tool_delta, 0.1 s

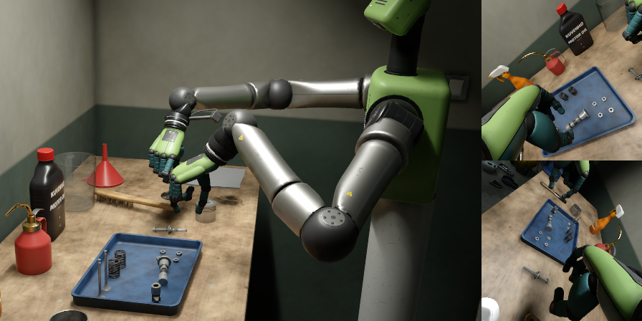R -156 555 1476, -4 100 0, -23 -1 -97, 17, tips 17 25 106, 17 69 107, 6 44 74, -10 40 66, -22 39 59. L -90 521 1230, 0 100 0, 100 0 -1, 19, tips 15 -23 125, 15 -71 126, 7 -43 74, -9 -40 65, -21 -40 59. Camera 686, 2 31 95, 100 -5 0

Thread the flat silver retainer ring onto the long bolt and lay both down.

done
